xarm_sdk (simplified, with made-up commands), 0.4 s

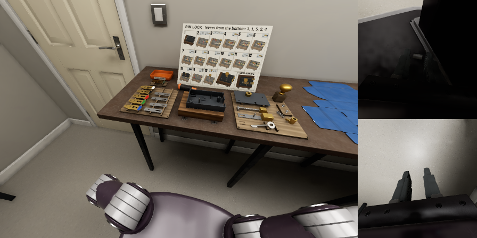R 184 -565 508, 1 -1 -100, 96 30 0, 28. L -48 -14 283, -43 -66 -62, -83 55 -1, 30. Base. Camera 20 17 1246, 69 16 -70, 22 -98 0
right.set_servo_cartesian([183.7, -564.7, 507.6, 179.8, 0.5, 107.2])
right.set_gripper_position(253)
left.set_servo_cartesian([-47.7, -14.1, 283.5, -179.3, -51.6, -124.1])
left.set_gripper_position(273)
base.move(0.0, 0.0, 0.0)

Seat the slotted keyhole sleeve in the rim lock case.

right.set_servo_cartesian([183.8, -564.6, 507.4, 179.8, 0.6, 107.2])
left.set_servo_cartesian([-52.8, -20.7, 276.8, -179.7, -53.0, -125.3])
